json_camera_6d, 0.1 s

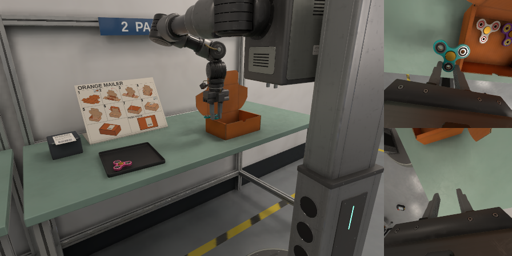R 439 -234 1334, 3 95 32, -54 -25 80, 41. L 111 -53 1118, 3 95 32, 89 -18 42, 28. Base. Camera 434, -3 -95 -32
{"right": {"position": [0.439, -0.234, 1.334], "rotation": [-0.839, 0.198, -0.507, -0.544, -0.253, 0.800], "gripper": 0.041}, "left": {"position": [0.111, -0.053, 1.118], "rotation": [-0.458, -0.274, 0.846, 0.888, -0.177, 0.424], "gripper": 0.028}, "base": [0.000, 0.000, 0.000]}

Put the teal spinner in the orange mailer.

{"right": {"position": [0.439, -0.234, 1.334], "rotation": [-0.839, 0.198, -0.508, -0.544, -0.253, 0.800], "gripper": 0.041}, "left": {"position": [0.166, -0.063, 1.150], "rotation": [-0.489, -0.267, 0.831, 0.872, -0.186, 0.453], "gripper": 0.000}, "base": [0.000, 0.000, 0.000]}
